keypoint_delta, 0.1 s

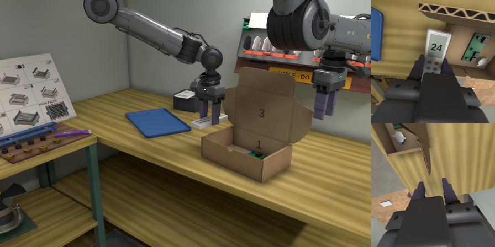R 387 316 929, -5 100 0, 72 3 69, 45. L 80 401 1115, 0 100 0, 68 0 -73, 44. Base. Camera 512, 0 35 94, 100 0 0

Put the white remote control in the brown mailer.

R500500500 L532497471492500509508500490
